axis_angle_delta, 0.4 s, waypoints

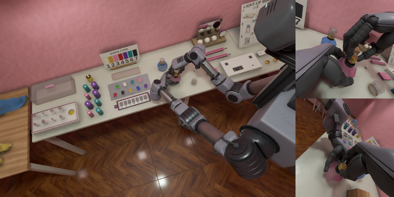R 567 -100 92, 7 8 -99, 63 77 11, 19, tips 14 29 124, 22 63 126, 5 63 124, -11 40 64, -27 38 58. L 569 -99 37, -41 -78 -47, -89 46 1, 61, tips 15 -9 124, 24 -85 125, 5 -85 125, -12 -42 56, -28 -39 51. Base. Camera 164 462 1148, 36 -26 -90, -72 -69 -9

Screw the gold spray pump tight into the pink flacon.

right position: 0.2 0.0 0.1; rotation: 0.01 -0.01 1.00 11.4; gripper: 2.4; thumb: 0.0 -0.3 0.0; index: 0.0 0.3 0.0; middle: 0.0 0.4 0.0; ring: 0.0 0.0 0.1; little: 0.0 0.0 0.1
left position: 0.1 -0.1 0.0; rotation: -0.22 -0.49 0.84 0.1; gripper: 4.6; thumb: 0.1 -2.3 -0.3; index: -0.1 1.1 -0.1; middle: 0.0 1.3 -0.2; ring: 0.0 0.0 0.0; little: 0.0 0.0 0.1
base: 0.0 0.0 0.0
